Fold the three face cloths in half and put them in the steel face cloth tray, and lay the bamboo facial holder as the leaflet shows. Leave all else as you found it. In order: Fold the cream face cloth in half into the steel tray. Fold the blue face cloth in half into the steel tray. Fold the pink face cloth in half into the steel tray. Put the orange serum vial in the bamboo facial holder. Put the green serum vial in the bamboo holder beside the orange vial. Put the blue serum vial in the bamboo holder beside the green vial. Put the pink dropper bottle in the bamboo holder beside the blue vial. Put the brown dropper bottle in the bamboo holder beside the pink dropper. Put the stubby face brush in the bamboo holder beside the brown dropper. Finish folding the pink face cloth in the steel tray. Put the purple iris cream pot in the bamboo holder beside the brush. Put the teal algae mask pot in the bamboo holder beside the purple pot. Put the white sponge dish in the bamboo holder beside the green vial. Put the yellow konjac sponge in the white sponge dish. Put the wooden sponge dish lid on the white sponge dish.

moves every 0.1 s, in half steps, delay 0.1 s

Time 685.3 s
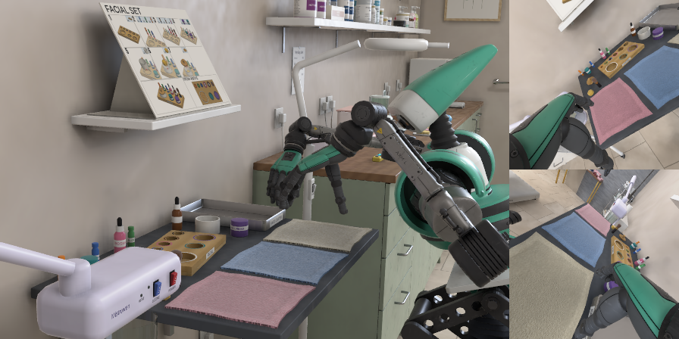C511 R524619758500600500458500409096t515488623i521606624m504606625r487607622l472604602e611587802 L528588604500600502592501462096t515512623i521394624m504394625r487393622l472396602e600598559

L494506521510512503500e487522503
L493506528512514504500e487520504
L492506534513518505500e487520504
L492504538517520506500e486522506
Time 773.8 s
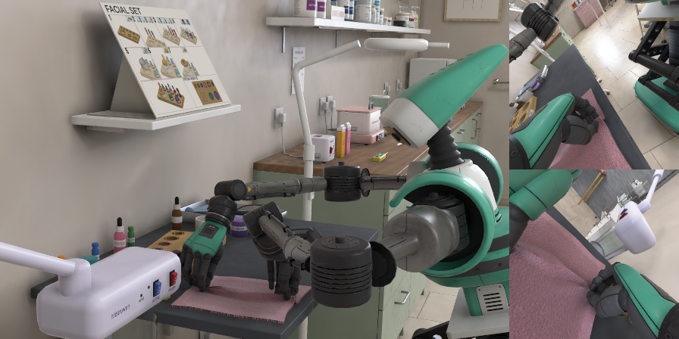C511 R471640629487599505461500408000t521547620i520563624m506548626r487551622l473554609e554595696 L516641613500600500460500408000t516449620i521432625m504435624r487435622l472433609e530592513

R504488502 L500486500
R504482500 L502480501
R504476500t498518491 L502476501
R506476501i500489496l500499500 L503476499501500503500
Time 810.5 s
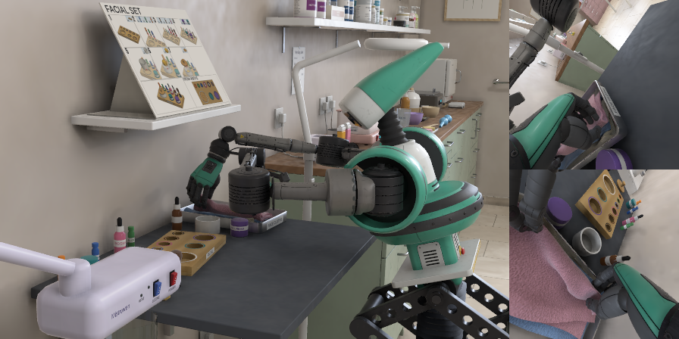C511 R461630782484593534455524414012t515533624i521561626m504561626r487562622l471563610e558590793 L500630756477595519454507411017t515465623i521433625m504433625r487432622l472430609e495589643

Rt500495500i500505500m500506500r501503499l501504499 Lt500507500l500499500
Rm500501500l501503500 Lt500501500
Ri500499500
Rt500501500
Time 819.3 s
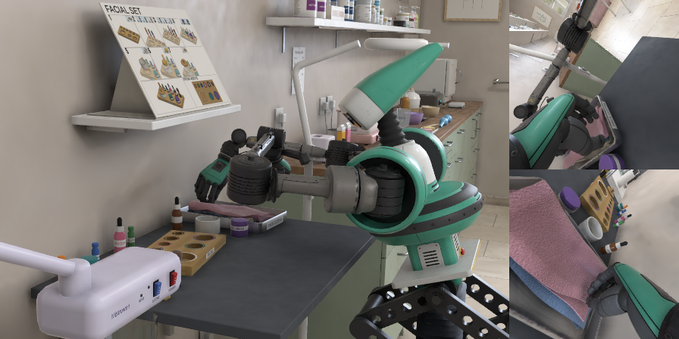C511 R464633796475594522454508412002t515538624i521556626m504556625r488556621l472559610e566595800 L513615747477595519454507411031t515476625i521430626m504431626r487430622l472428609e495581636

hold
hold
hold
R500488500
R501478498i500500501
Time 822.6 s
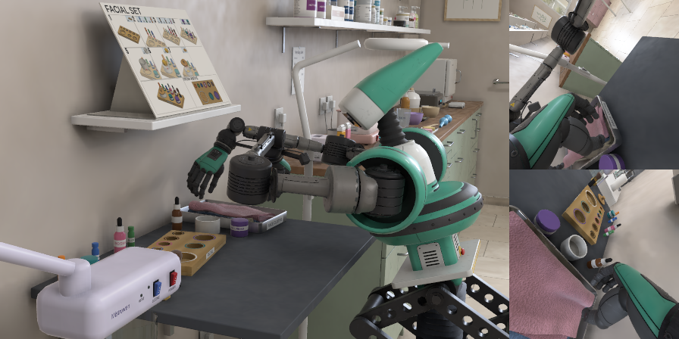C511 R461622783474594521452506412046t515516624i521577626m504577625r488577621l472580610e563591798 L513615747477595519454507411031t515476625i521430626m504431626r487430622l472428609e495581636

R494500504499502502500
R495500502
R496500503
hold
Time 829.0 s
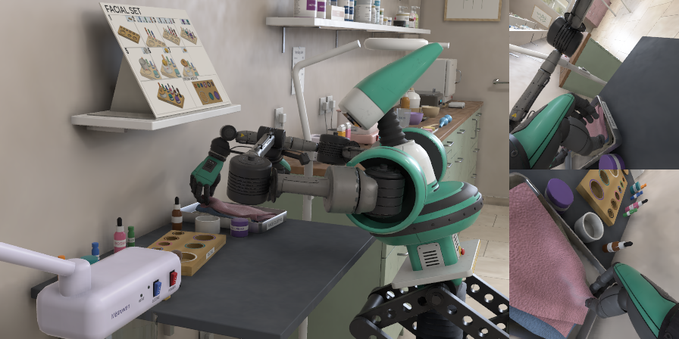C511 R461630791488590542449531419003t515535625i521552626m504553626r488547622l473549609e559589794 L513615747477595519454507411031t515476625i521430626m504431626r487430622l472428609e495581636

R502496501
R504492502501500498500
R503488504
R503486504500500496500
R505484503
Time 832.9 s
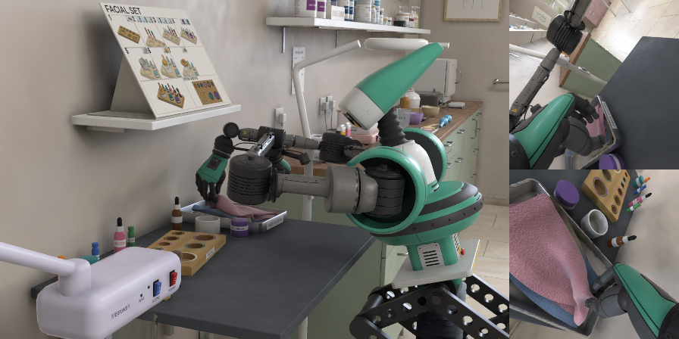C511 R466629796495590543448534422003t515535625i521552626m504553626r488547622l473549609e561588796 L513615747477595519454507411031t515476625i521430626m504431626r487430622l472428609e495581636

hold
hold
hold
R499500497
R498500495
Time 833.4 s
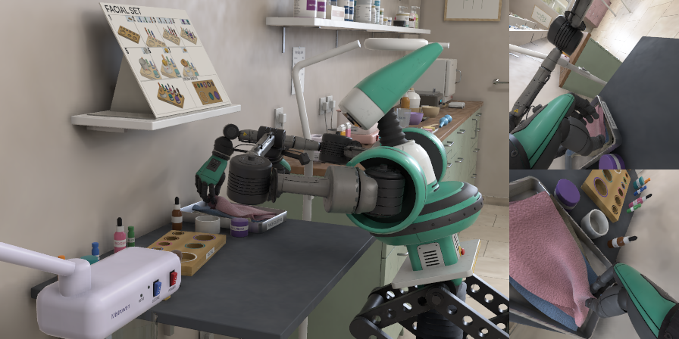C511 R466630796493590543449534421003t515535625i521552626m504553626r488547622l473549609e561589796 L513615747477595519454507411031t515476625i521430626m504431626r487430622l472428609e495581636

R496500494
R495500493
R495500493
R495502493
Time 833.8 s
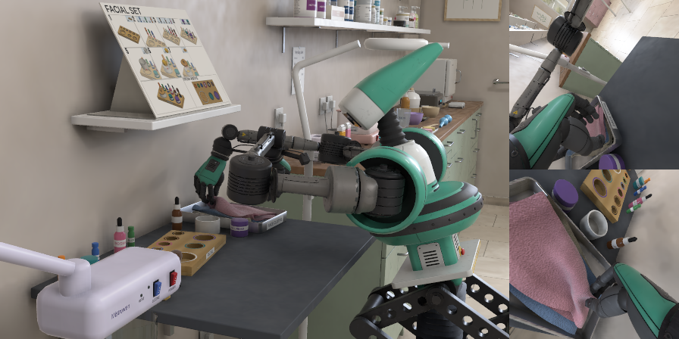C511 R465630794494590543449534421003t515535625i521552626m504553626r488547622l473549609e560589795 L513615747477595519454507411031t515476625i521430626m504431626r487430622l472428609e495581636

R493502492
R493500492
R493500492
R493500492
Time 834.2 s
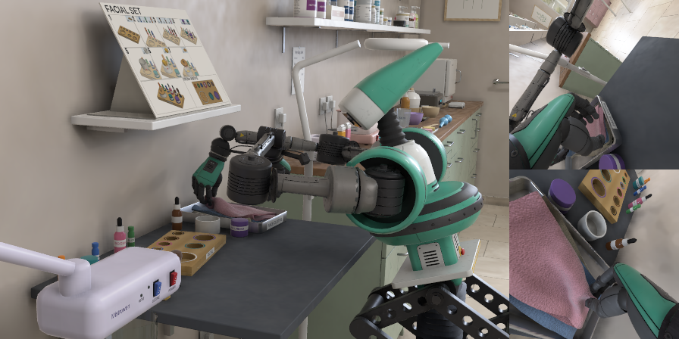C511 R463631793494590543449534421003t515535625i521552626m504553626r488547622l473549609e559589794 L513615747477595519454507411031t515476625i521430626m504431626r487430622l472428609e495581636

R495500493
R495500493
R495500493
R496500494
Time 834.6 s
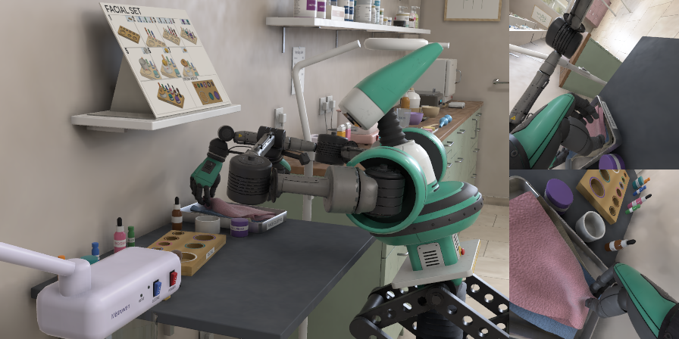C511 R462631791494590543449534421003t515535625i521552626m504553626r488547622l473549609e557588793 L513615747477595519454507411031t515476625i521430626m504431626r487430622l472428609e495581636

R497500496
hold
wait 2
Rt503533485i498482492m501491495r500502500l499502500
Rt502517493i499495497m500500497r500507500l498509501
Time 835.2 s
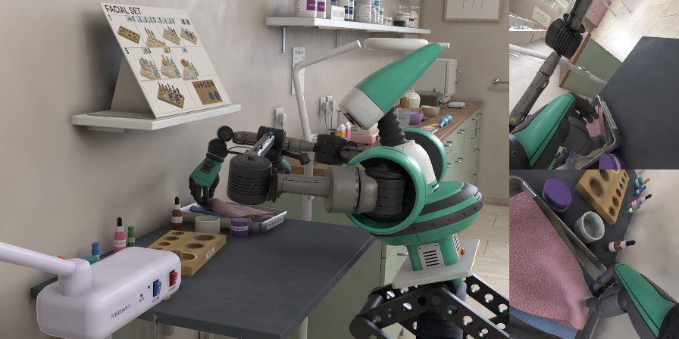C511 R461631791493590543449534421003t515535625i521552626m504553626r488547622l473549609e557588792 L513615747477595519454507411031t515476625i521430626m504431626r487430622l472428609e495581636

R499500497t500498499i500510500m500511500r499520502l498519501
R497500496t500491499i500514499m500511499r500514500l500519500
R497500496t500489500i500514499m500512500l502511499
R499498497t500490500i500508499m500506500r500505499l502504499
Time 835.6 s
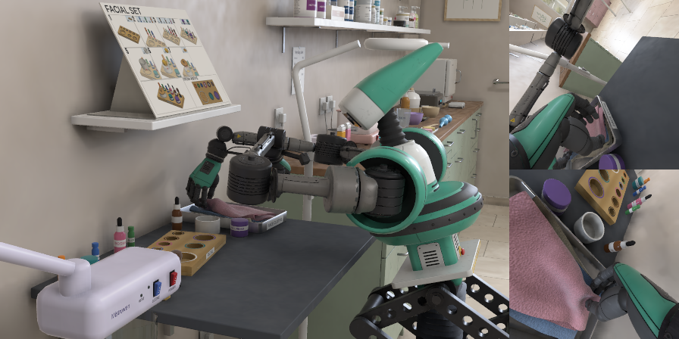C511 R461631790494590543449534421013t515533624i521561626m504562625r487563623l471566610e556589792 L513615747477595519454507411031t515476625i521430626m504431626r487430622l472428609e495581636

R500498496t500496500i500502500
R498498495t500501500
Rm500499500
hold
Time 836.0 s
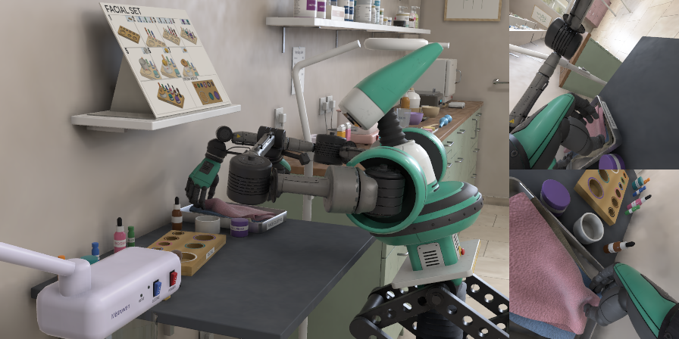C511 R461631789493590543449534421028t515525624i521568625m504568625r487567622l473570609e556588791 L513615747477595519454507411031t515476625i521430626m504431626r487430622l472428609e495581636

hold
R498498495
R497496492
R496496489
R496496489
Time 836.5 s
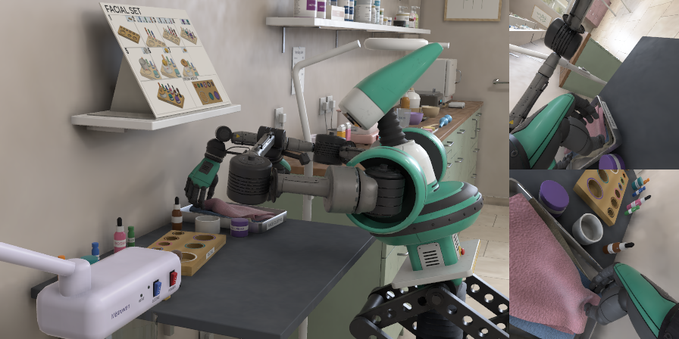C511 R460631789493590543449534421026t515526624i521568625m504567625r487567622l473570609e556588791 L513615747477595519454507411031t515476625i521430626m504431626r487430622l472428609e495581636

R495496488
R495496488
R496494487
R497494485
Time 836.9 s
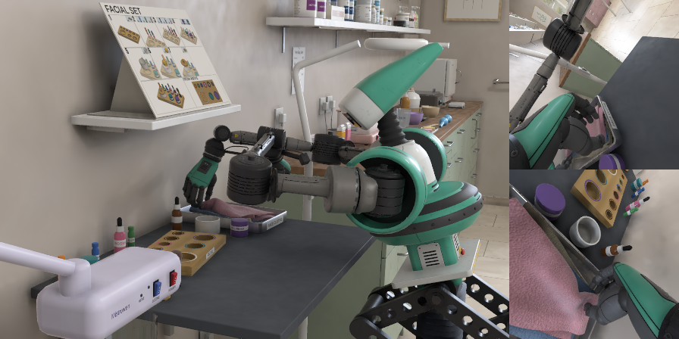C511 R459630786494590543449534421026t515526624i521568625m504567625r487567622l473570609e554588790 L513615747477595519454507411031t515476625i521430626m504431626r487430622l472428609e495581636

R497490485
R499488488
R501488489
R503488490
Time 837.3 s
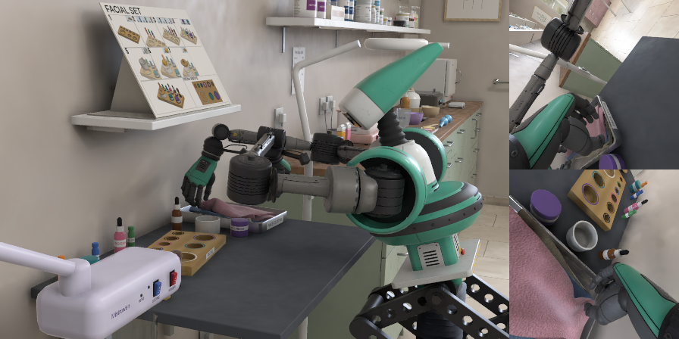C511 R458628783494590543449534421026t515526624i521568625m504567625r487567622l473570609e553587789 L513615747477595519454507411031t515476625i521430626m504431626r487430622l472428609e495581636

R502488492
R501488494
R501490494
R501492494
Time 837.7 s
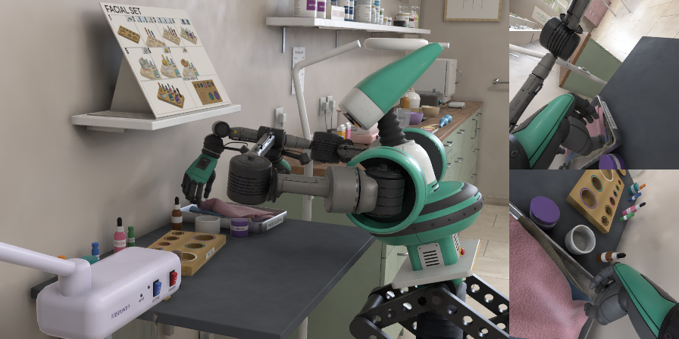C511 R459626782494590543449534421026t515526624i521568625m504567625r487567622l473570609e553586789 L513615747477595519454507411031t515476625i521430626m504431626r487430622l472428609e495581636

R502494496
hold
hold
R500500500
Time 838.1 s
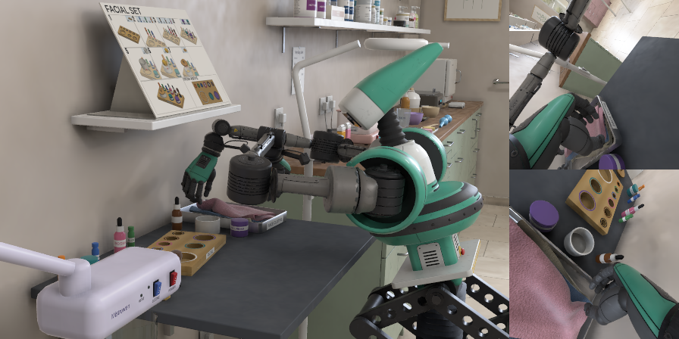C511 R459625781494590543449534421026t515526624i521568625m504567625r487567622l473570609e553586789 L513615747477595519454507411031t515476625i521430626m504431626r487430622l472428609e495581636

L499498497
R504498500501500503500 L496496489500494500500
R510496498 L495494479499490497500
R514494498501500503500 L494492472499486497500
R516494499500500504500 L494490468499484497500
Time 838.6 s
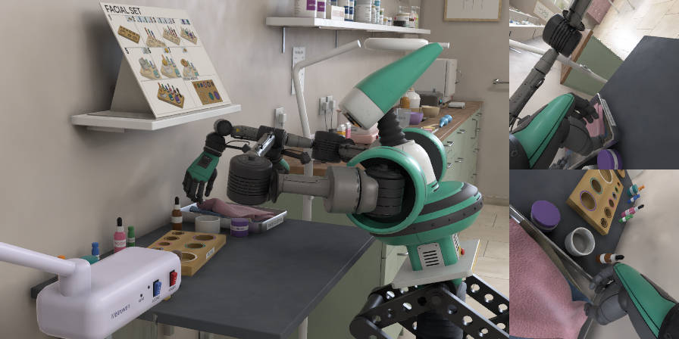C511 R460625781492590543448534421026t515526624i521568625m504567625r487567622l473570609e555586790 L512614744477596518459507409031t515476625i521430626m504431626r487430622l472428609e495581633

R518494500 L491490464499480497500
R518492500500500504500 L490490461499478497500
R519492498500500504500 L490490457499478497500
R522492500500500504500 L490488454499478497500
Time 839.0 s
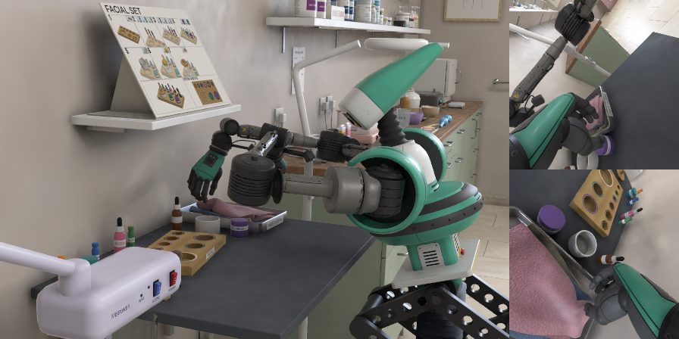C511 R463623781489589543447532421026t515526624i521568625m504567625r487567622l473570609e559586794 L510612736476596514473507404031t515476625i521430626m504431626r487430622l472428609e496579626

R523492498498500504500 L486488453499478497500e512488454
R523490498497500505500 L485490450500478496500e516486452
R525490495497502505500 L484492447500478496500e516496446
R526492493498502504500 L482494444500478496500e518504446
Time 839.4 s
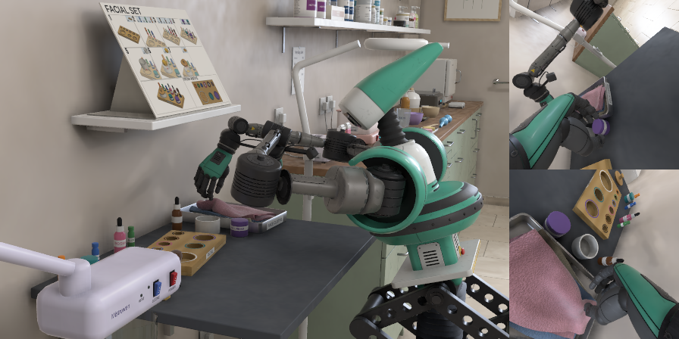C511 R467622780486589543446529421026t515526624i521568625m504567625r487567622l473570609e564587799 L507610727477597511487508401031t515476625i521430626m504431626r487430622l472428609e498577616

R527492491498502504500 L480492443503478495500e524502445
R527494491496502503500e527496518 L479494444503478495500
R529490492496502504500 L481494445503478495500
R529490492497502505500 L482494446503478495500
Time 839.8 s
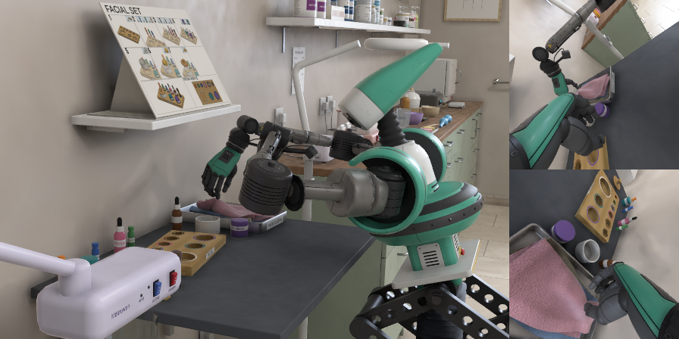C511 R474620779484590541444526421026t515526624i521568625m504567625r487567622l473570609e570587803 L502609713479597509506510401031t515476625i521430626m504431626r487430622l472428609e503578604

R527490491498502504500 L484494447503480495500
R524492492496502503500 L483494449502482496500
R522492493496502503500 L482494452500482496500
R522494493498502504500 L482494455500482496500
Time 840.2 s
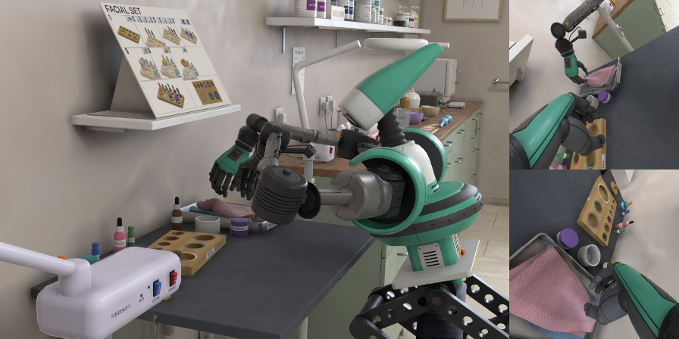C511 R479618777482590540442523422026t515526624i521568625m504567625r487567622l473570609e576587806 L499608702481598508521512403031t515476625i521430626m504431626r487430622l472428609e509580593

R522494493498502504500 L485496459502484496500
R521494495 L488496462502486496500
R516494495497502501500 L489496468502486496500
R513496496497502501500 L491496473501488498500
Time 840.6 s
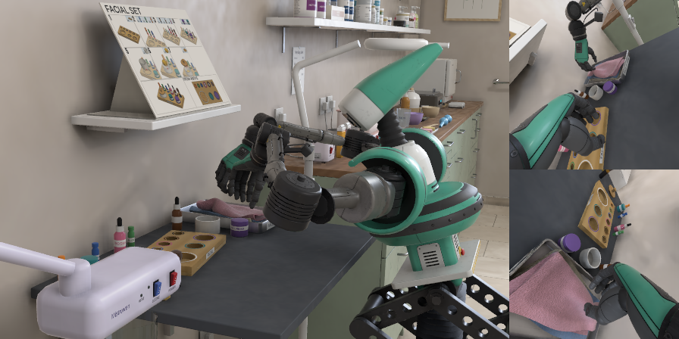C511 R483617776480590539440520422026t515526624i521568625m504567625r487567622l473570609e580587808 L496607694484598507532512406031t515476625i521430626m504431626r487430622l472428609e515581586

L495498484
hold
hold
hold
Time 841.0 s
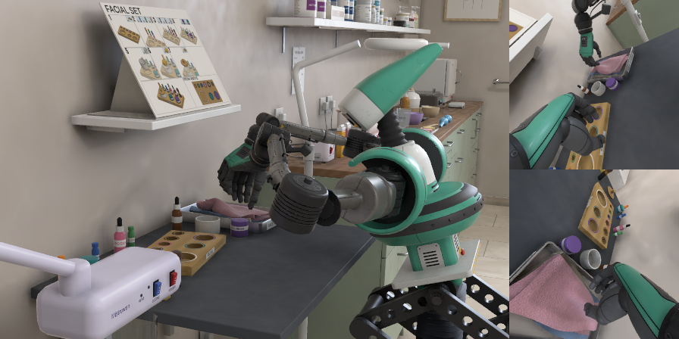C511 R484617775480590538440519423026t515526624i521568625m504567625r487567622l473570609e582587808 L495607691484598507536512408031t515476625i521430626m504431626r487430622l472428609e518582583

R502498501 L500498500
R503498504 B500502500
R504498506 B500504499
R503500508 L499500497 B500506499
R504500511 L499500497501500498500 B500508499
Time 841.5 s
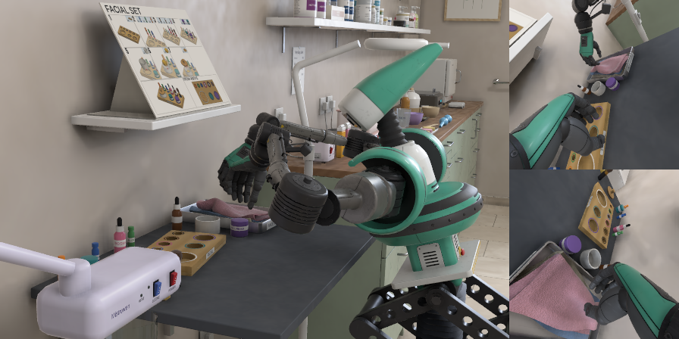C511 R485617775480590538440519423026t515526624i521568625m504567625r487567622l473570609e582587808 L494606690484598507536512407031t515476625i521430626m504431626r487430622l472428609e518582582

R505500516 B500510499
R507498517500498500500 B500512498
R508498520 B500513498
R509498522 B501514498
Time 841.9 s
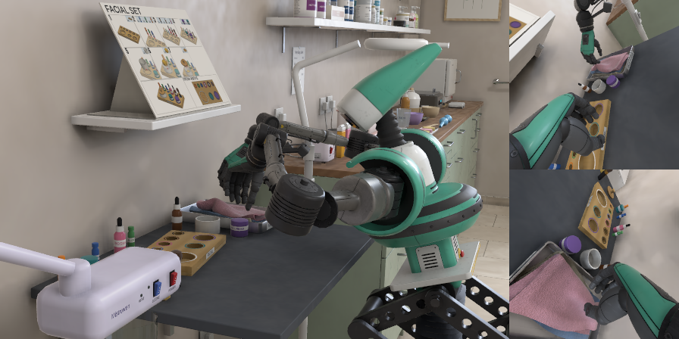C511 R485617775480590538440519422026t515526624i521568625m504567625r487567622l473570609e583587805 L493606687484599507536512407031t515476625i521430626m504431626r487430622l472428609e516582579

R508500524 B501515498
R508500524 B500516498
R508500524 B500516497
R510496525502498501500 B500516497
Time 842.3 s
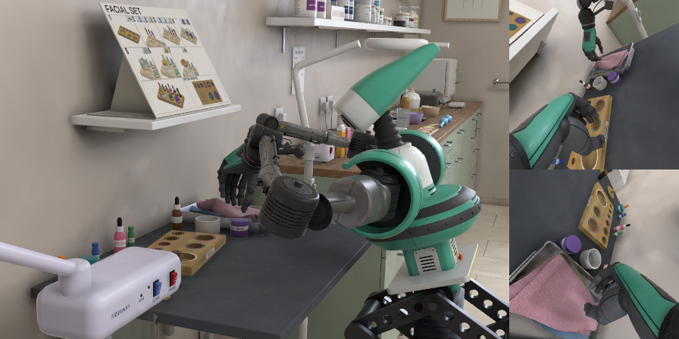C511 R484617775480590538440519423026t515526624i521568625m504567625r487567622l473570609e584588800 L490607682485599507535512407031t515476625i521430626m504431626r487430622l472428609e513582573

R509498527 B500516498
R510500525 B500516498
R510500521 B500515498
R508500520 B500514498
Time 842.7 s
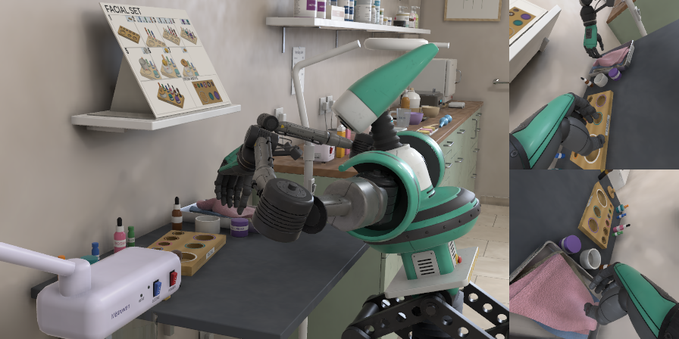C511 R484617775480590538440519423026t515526624i521568625m504567625r487567622l473570609e585588795 L488607677485599507534512407031t515476625i521430626m504431626r487430622l472428609e510582568

R508500520500498500500 B500513498
R506498519 B501511498
R505500516 B501509499
R503500513 B500507499
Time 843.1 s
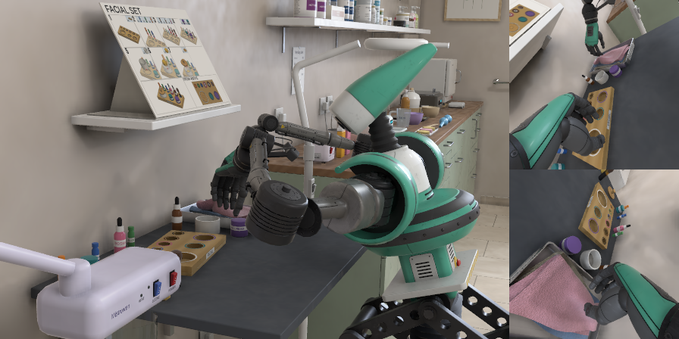C511 R484617775480590538440520422026t515526624i521568625m504567625r487567622l473570609e586588790 L486606672485599507534512407031t515476625i521430626m504431626r487430622l472428609e507582563

R503500508 B500505499
R504498504 B500503499
hold
hold
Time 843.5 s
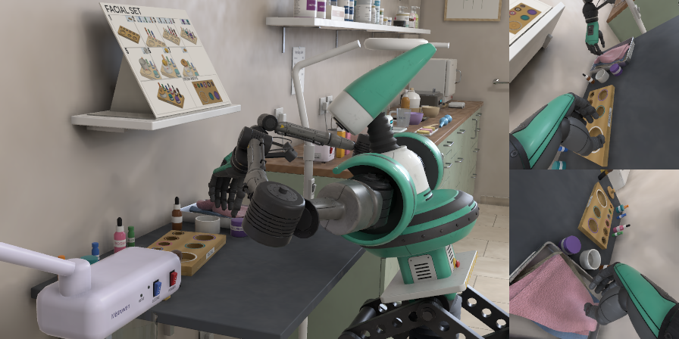C511 R484617775480590538440519423026t515526624i521568625m504567625r487567622l473570609e586588788 L485606670485599507534512407031t515476625i521430626m504431626r487430622l472428609e506582562

R500498500
hold
hold
hold
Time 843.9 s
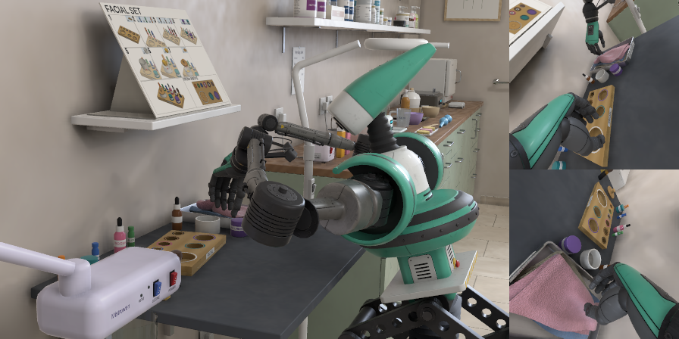C511 R484617775480590538440519423026t515526624i521568625m504567625r487567622l473570609e586588788 L485607670485599507534512407031t515476625i521430626m504431626r487430622l472428609e506582561

hold
Lt500504501i499494501m500504497r500501499
Lt500516502i498482502m500518484r501514492l502507498
Lt500527500i496471499m501523468r502528473l505524488
Lt500529498i495473497m502518459r502525458l507531469
Lt500521496i496483496r502513458l504522460
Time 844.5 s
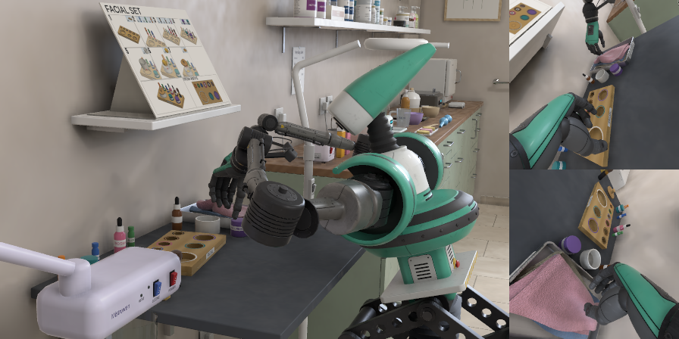C511 R484617775480590538440519423026t515526624i521568625m504567625r487567622l473570609e586588788 L485607670485599507534512407046t515491626i519412627m505449607r488447610l475440606e506582561

Lm501500484r501502474l501507466
Lm500500493
Li500497499r500499497
Lm500501498r500500499l501500498
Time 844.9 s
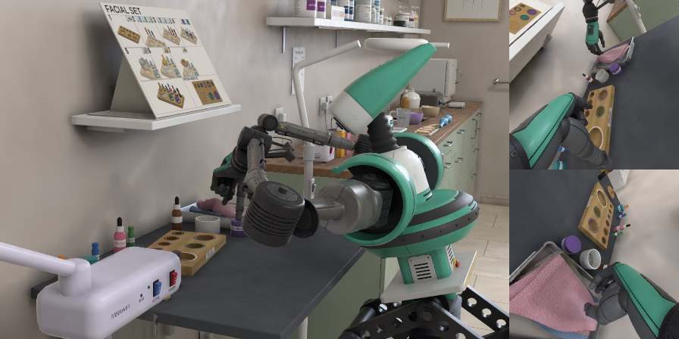C511 R484617775480590538440519423026t515526624i521568625m504567625r487567622l473570609e586588788 L485607670485599507534512407070t515512623i515399625m506456576r490460568l478461562e506582561

Lr500500499
hold
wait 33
L488498494498502504500t500491502i500503501
L473498486495506506500t500485502i500508501
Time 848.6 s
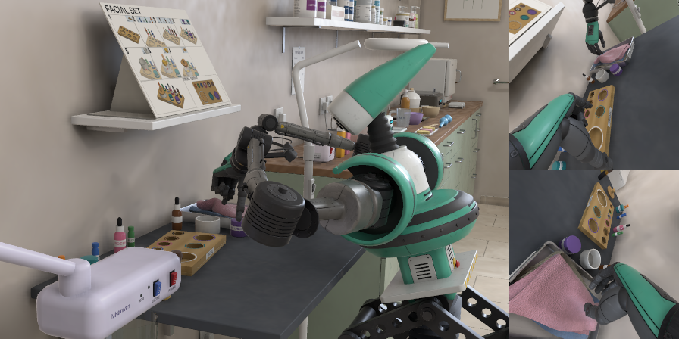C511 R484617775480590538440519423026t515526624i521568625m504567625r487567622l473570609e586588788 L484606670484599507533512406071t515512623i515397624m506457574r490460566l479461560e506582561

L464498482495508506500t500483502i500512501
L459496479494508508500t500487500i500511500
L455496477493508510500t500489500i500510500
L452496476492508512500t500488500i500510500
